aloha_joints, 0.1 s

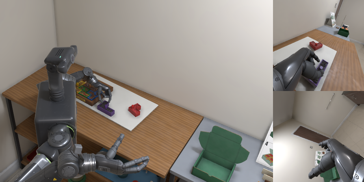R joints 97 130 -51 131 106 -36 115, 267 -432 636, 78 60 16, 62 -76 -20, 96, tips 15 -12 123, 21 106 124, 4 106 125, -13 107 122, -28 104 102. L joints -34 41 45 88 107 -74 -21, 247 490 88, 8 -72 -69, -99 -11 0, 18, tips 15 -24 124, 15 -70 125, 7 -44 74, -10 -40 66, -21 -39 60. Torso joints 379. Base. Camera 106 -1195 1474, 16 78 -61, 99 -14 7
[-0.599, 0.714, 0.788, 1.538, 1.868, -1.286, -0.365, 0.19, 0.015, -0.024, 0.124, 0.015, -0.070, 0.125, 0.007, -0.044, 0.074, -0.010, -0.040, 0.066, -0.021, -0.039, 0.060, 1.693, 2.266, -0.891, 2.282, 1.852, -0.622, 2.014, 1.00, 0.015, -0.012, 0.123, 0.021, 0.106, 0.124, 0.004, 0.106, 0.125, -0.013, 0.107, 0.122, -0.028, 0.104, 0.102, 0.379, 0.000, 0.000, 0.000]

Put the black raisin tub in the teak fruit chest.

[-0.591, 0.696, 0.767, 1.536, 1.855, -1.272, -0.379, 0.15, 0.015, -0.028, 0.124, 0.015, -0.065, 0.125, 0.007, -0.044, 0.073, -0.010, -0.040, 0.065, -0.021, -0.039, 0.059, 1.692, 2.266, -0.891, 2.281, 1.852, -0.622, 2.014, 1.00, 0.015, -0.012, 0.123, 0.021, 0.106, 0.124, 0.004, 0.106, 0.125, -0.013, 0.107, 0.122, -0.028, 0.104, 0.102, 0.379, 0.000, 0.000, 0.000]
